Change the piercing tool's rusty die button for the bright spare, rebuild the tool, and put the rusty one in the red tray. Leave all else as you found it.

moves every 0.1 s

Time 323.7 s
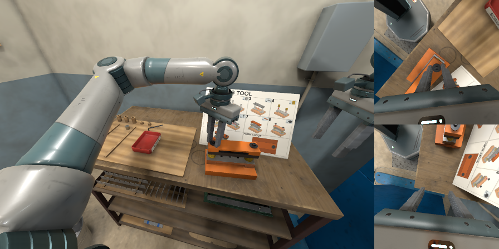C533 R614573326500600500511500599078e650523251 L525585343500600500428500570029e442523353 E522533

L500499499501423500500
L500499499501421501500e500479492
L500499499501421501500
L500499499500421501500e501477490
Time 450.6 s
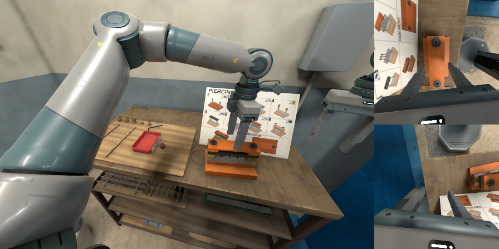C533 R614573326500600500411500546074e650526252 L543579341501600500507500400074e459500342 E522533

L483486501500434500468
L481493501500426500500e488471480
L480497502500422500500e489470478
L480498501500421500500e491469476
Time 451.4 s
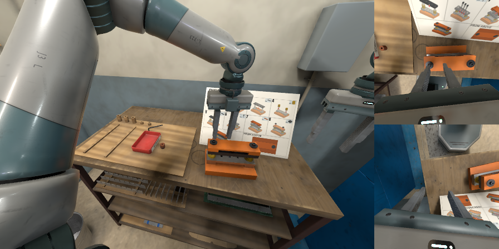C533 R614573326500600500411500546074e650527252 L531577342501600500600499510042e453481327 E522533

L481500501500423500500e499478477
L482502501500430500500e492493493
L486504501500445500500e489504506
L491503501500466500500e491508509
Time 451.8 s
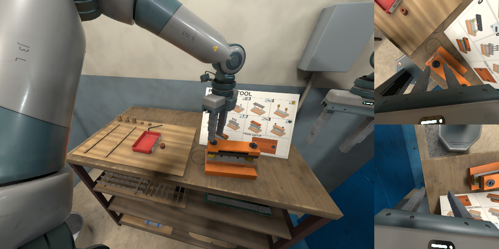C533 R614573326500600500411500546074e650527253 L526578343501600500569499572042e450476322 E522533

L496502500500483500500
hold
R501499498
hold
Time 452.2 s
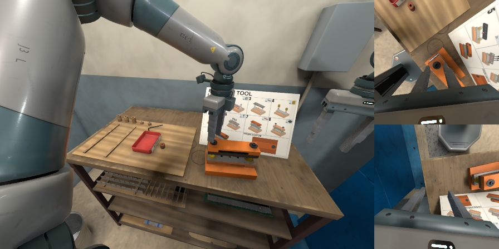C533 R614573326500600500411500546074e650527252 L525578343501600500562499578042e449477323 E522533

L500499499
L500503499500493501500e501506507
L501511499500482501500e504508509
L501517499500476501500
L501519499500479500500
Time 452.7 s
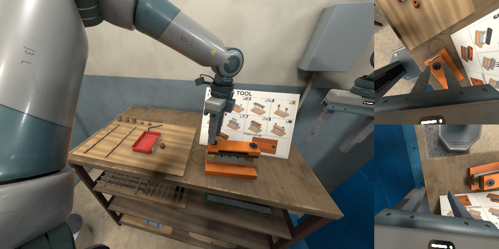C533 R614573326500600500411500546074e650527252 L525580343500600500551500586042e450478324 E522533

L501515498500486500500
L500509498
L500504498500497500460
L500501499500499500460
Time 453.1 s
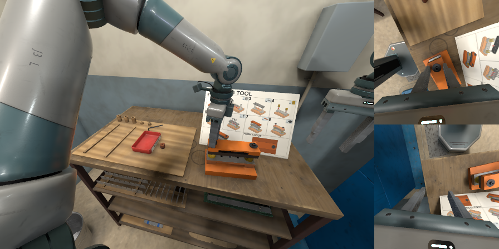C533 R614573326500600500411500546074e650527252 L525584343500600500541500591029e451479325 E522533

L500500499500500500471
hold
L500500498500514500500
L500500498500537500500
L500501498500560500500
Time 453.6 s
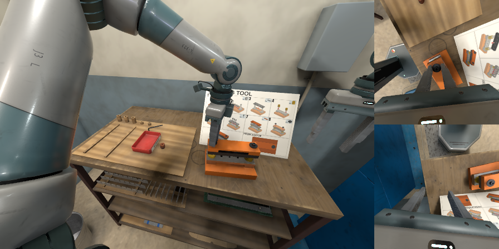C533 R614573326500600500411500546074e650527252 L525584343500600500551500586029e450480326 E522533

L500501498499575500500
L500501498499582500500
L500501498499584500500e487536530
L500501498499585500500
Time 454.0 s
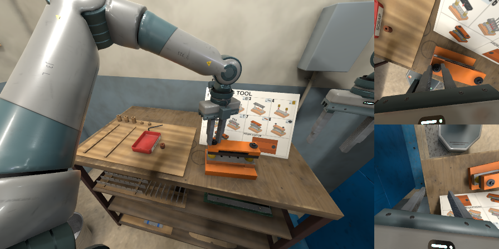C533 R614573326500600500411500546074e650527252 L525584343500600500594500534029e445489335 E522533

L500501498499585500500
L500501498499585500500e492534524
L500501498499585500500
L500501498499585500500
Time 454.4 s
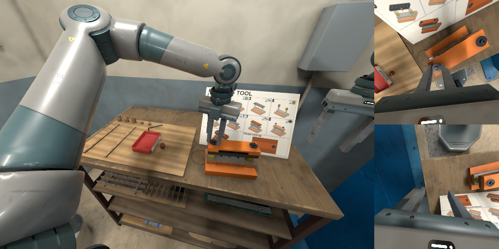C533 R614572326500600500411500546074e650526252 L525584343500600500580500440029e443499341 E522533

L500501498500586500500e496532519
L500501498500586500500
L500501498499586500500
L500501498499585500500e499529515
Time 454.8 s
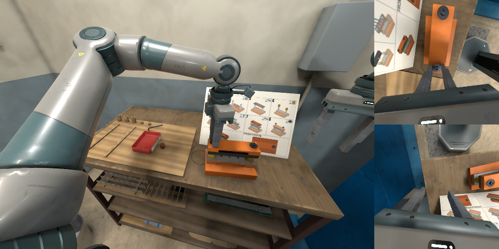C533 R614572326500600500411500546074e650526252 L525584343500600501503501400029e441507347 E522533

L500501498499585500500
L500501499499585500500
L500501499500586500500e501527512
L500501499500586500500
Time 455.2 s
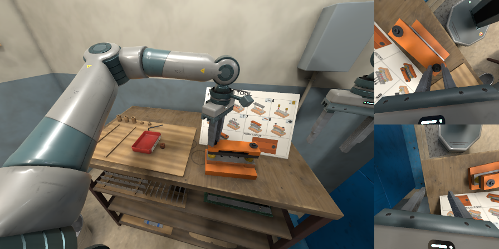C533 R614573326500600500411500546074e650526252 L525584343500600500424500435029e441516351 E522533

L500501499500586500500
L500501499500585500500e503524509
L500502499500583500500
L500502499500582500500
